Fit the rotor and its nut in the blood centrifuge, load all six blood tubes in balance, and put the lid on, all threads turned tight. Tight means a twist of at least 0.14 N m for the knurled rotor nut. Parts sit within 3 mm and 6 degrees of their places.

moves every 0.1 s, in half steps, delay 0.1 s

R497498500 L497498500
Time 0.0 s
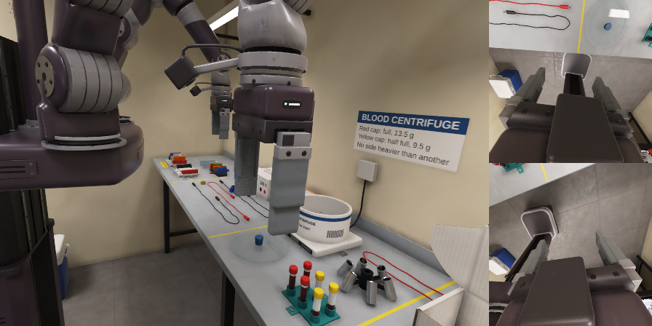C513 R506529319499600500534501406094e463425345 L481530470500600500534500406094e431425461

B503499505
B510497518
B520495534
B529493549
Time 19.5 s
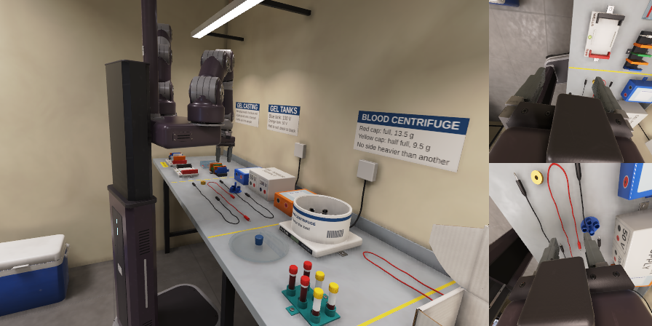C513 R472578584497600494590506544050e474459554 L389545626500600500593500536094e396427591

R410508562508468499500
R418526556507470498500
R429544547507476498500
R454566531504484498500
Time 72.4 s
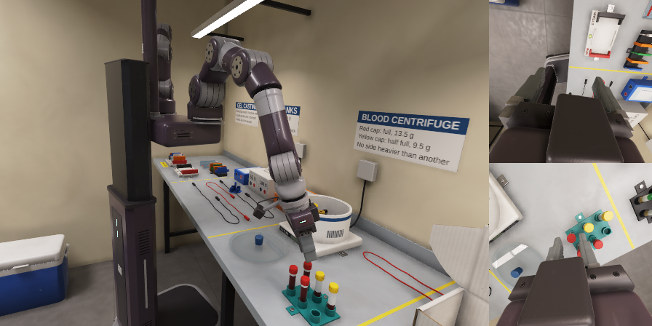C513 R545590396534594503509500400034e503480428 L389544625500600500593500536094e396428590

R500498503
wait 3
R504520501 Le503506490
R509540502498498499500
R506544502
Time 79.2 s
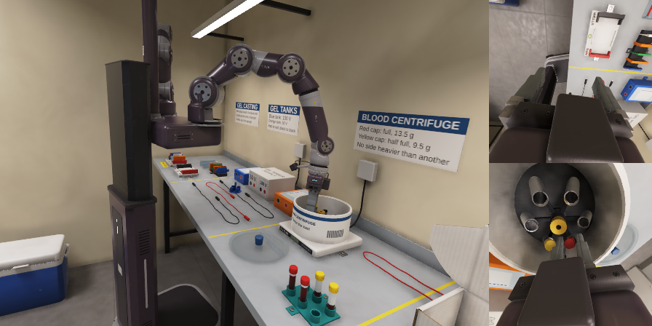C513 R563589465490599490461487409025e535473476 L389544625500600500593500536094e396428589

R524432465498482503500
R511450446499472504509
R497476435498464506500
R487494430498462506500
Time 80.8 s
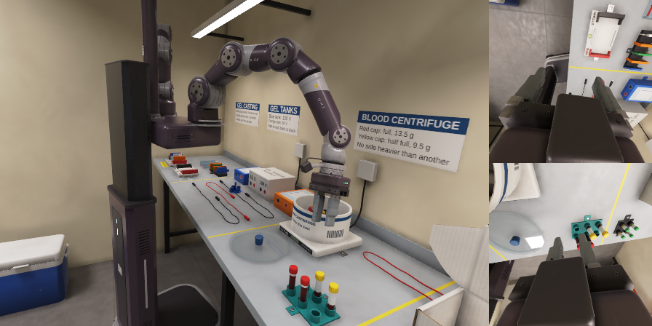C513 R556577411487596476559488420034e527468449 L389544625500600500593500536094e396428589

R483500432499464512500
R485500431499464512500
R485500431499462512500
R484510435498464509500
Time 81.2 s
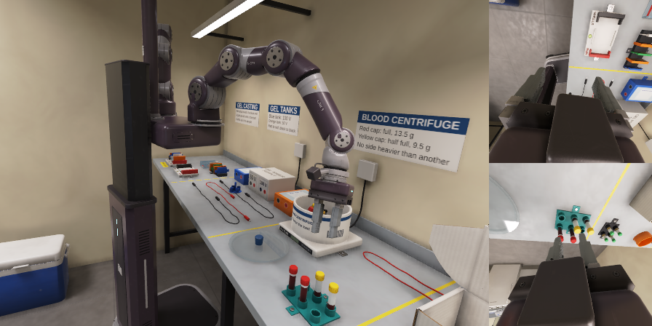C513 R552577396486595473579495439034e524471442 L389544625500600500593500536094e396428589

R484528438498466509500
R488548456498476509500
R496560479
R500552497
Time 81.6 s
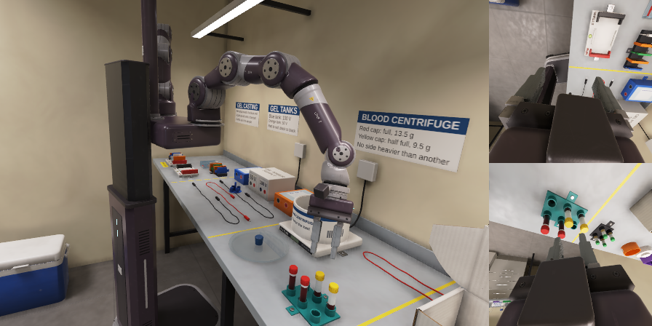C513 R549585385485594470590501457034e522479435 L389544625500600500593500536094e396428589

R500524503498498499500
hold
hold
hold
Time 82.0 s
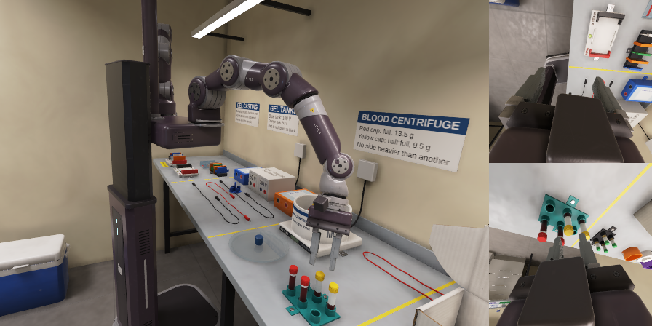C513 R549590385485594469591500458034e523485434 L389544625500600500593500536094e396428589

R499500502
hold
hold
hold
hold
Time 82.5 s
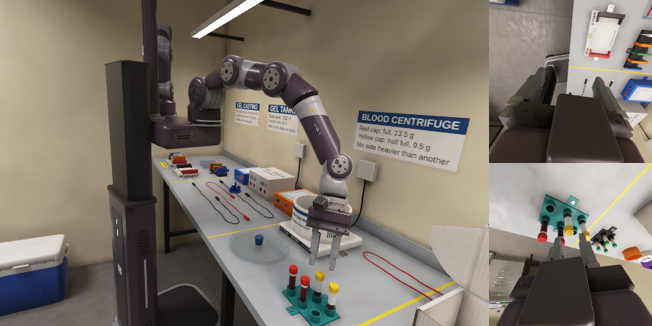C513 R549590385486594469591500458034e523485434 L389544625500600500593500536094e396428589

hold
R499496504
hold
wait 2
R498518499
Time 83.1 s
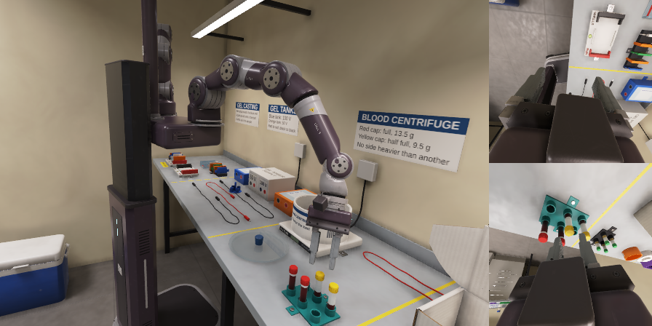C513 R549590385486594469591500458034e523485434 L389544625500600500593500536094e396428589

R497536498
R497542498
R498536499
R499520502
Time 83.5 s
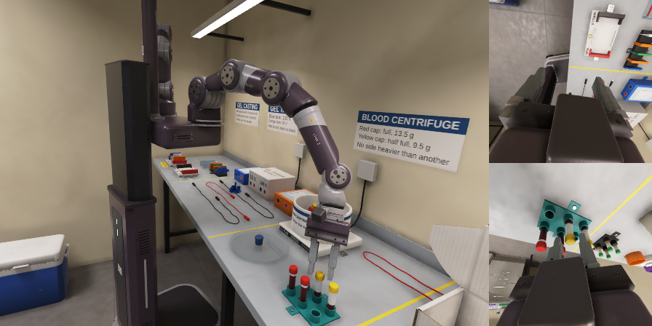C513 R549598384485594470591501458034e523491434 L389544625500600500593500536094e396428589

R499504502
hold
R499498502500502500482
R499498502
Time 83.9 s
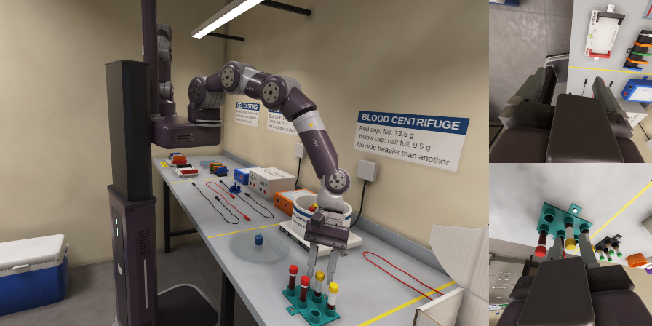C513 R549599384485594469591500458028e523494433 L389544625500600500593500536094e396428589

hold
hold
R499498502500500500495
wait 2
R499464502
R500428500
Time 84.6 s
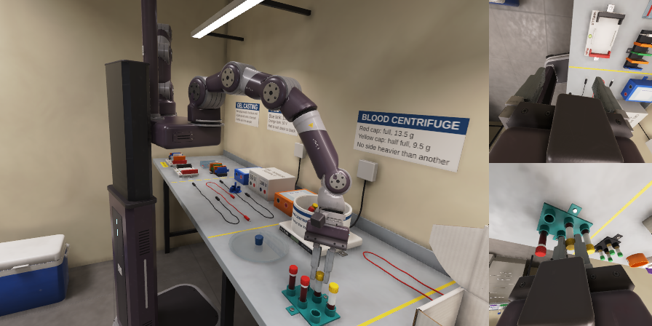C513 R549599385485594470590501457019e523494433 L389544625500600500593500536094e396428589

R500402500
R498392503500500500500
R499390514501504498500
R505396529502510494500
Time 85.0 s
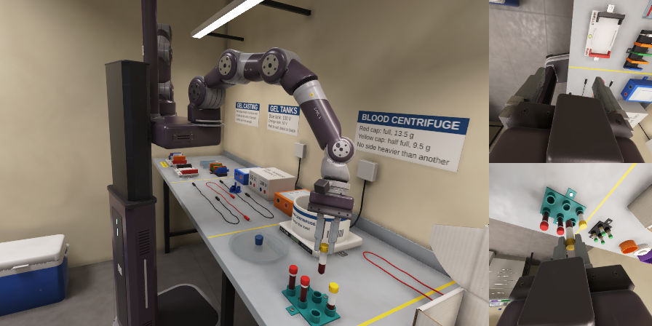C513 R549578385486594469590499457019e522477435 L389544625500600500593500536094e396428589

R512416557503520490500
R516442582505530486500
R518468596506534485500
R518486599506534485500
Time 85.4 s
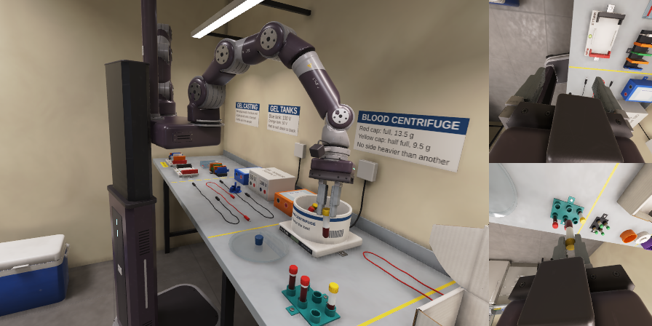C513 R552563398490596473582492443019e520460443 L389544625500600500593500536094e396428589

R519496597508534483500
R521500598509536484500
R521500598509536484500
R520500600509536484500
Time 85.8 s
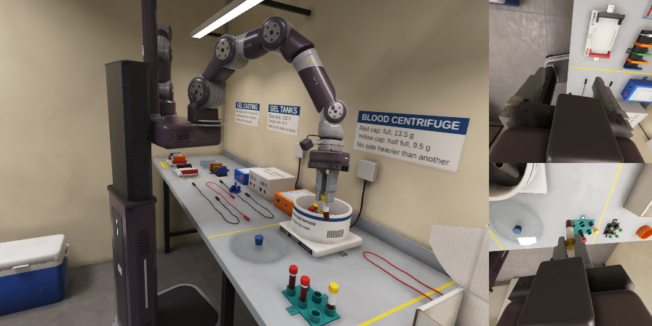C513 R557562419495598478563487424019e521454453 L389544625500600500593500536094e397428589

R520500600511536486500
R520500600511536486500
R520498600511536486500
R518500599512534487500
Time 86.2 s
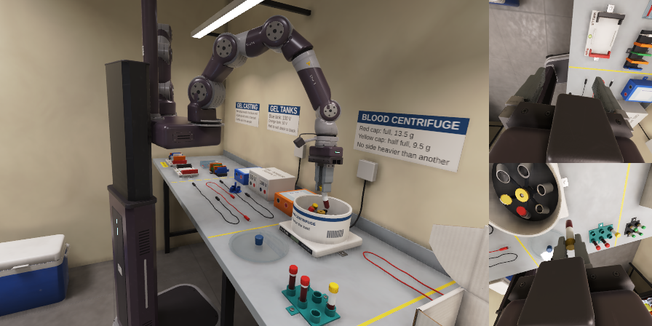C513 R562562440501599485539485409019e522451463 L389544625500600500593500536094e396428589

R522504597512534487500
R526514592511534488500
R532534574510528490500
R536556552508520493500
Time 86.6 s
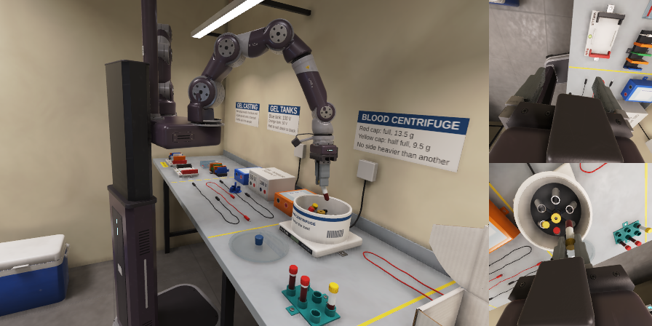C513 R567565460507599490514490402019e524450472 L389545625500600500593500536094e396428589

R535566527505510496500
R530560507
R516536499
R503512500
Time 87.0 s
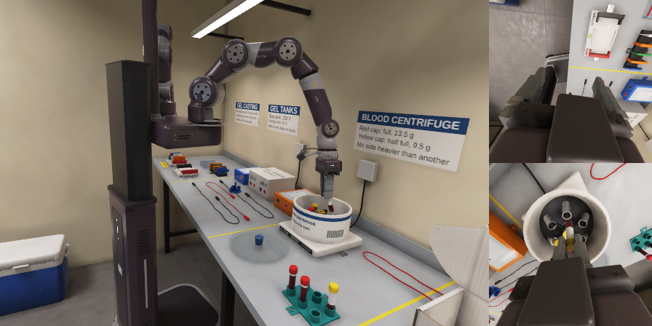C513 R574577464508599493508492401019e532462475 L389544625500600500593500536094e396428589

hold
hold
hold
hold
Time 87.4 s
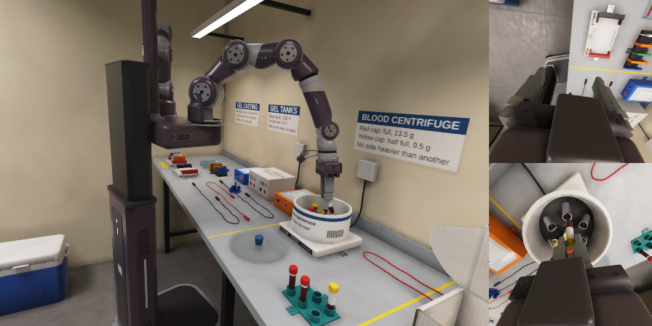C513 R574578464508599493508492401019e532463475 L389545625500600500593500536094e396428589

hold
R500498500
R503506500503500500500
R509518502
R515532504503498500500
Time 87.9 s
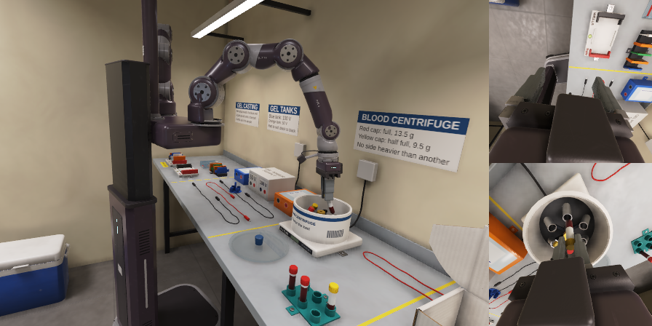C513 R575579465508599494508493401019e533464474 L389545625500600500593500536094e396428589

R519540502
R521544498
R521546498
R516536499
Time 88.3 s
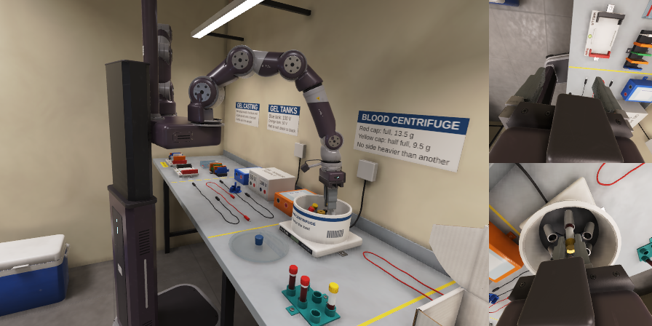C513 R579587465508600495509494401019e536472474 L389544625500600500593500536094e396428589

hold
hold
hold
hold
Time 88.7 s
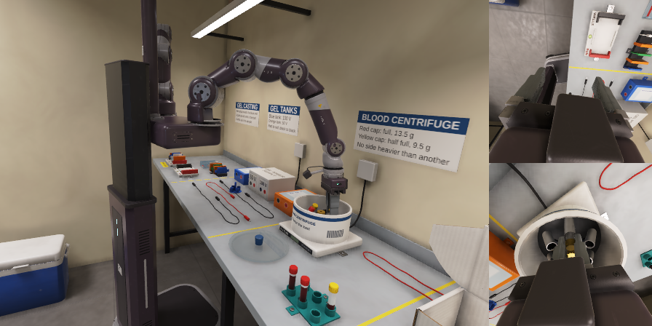C513 R581591465509599495509494401018e538477474 L389545625500600500593500536094e396428589

R500504500502500501510
R500504500500500500506
R498502499500500500500
hold
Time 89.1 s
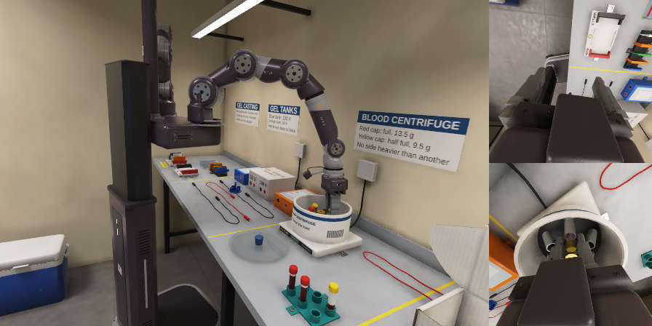C513 R581592465508600495509494401027e538478474 L389545625500600500593500536094e396428589

R496492499
R484466501
R470440497500502500509
R456432472501508498500
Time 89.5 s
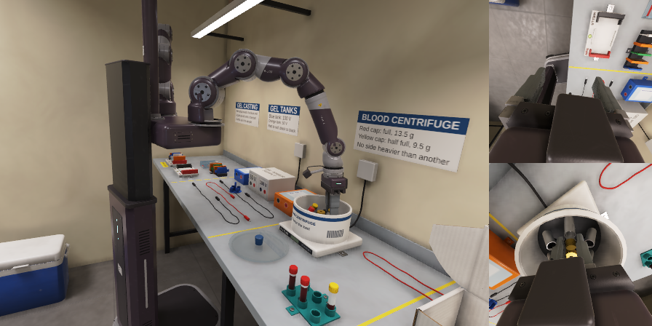C513 R580589465508600495509495401024e537475474 L389544625500600500593500536094e396428589

R448438443501516498500
R448462416502522501500
R453484399502526501500
R455498393502528501500
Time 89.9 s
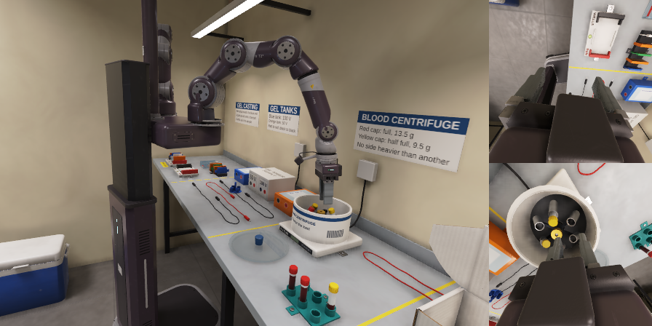C513 R570577454509599495498495400033e530462467 L389545625500600500593500536094e396428589

R456500392500528500500
R456498392501528498500
R455498393501528498500
R454498392500528500500
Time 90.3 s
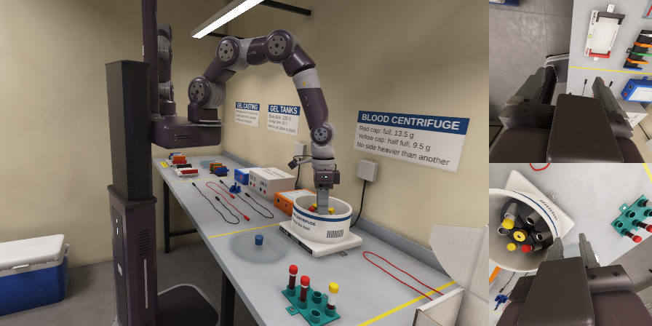C513 R561577432508600496478497402033e524462453 L389544625500600500593500536094e396428589

R455498393498528499500
R458498393498528499500
R455500393500530500500
R455502393500530500500
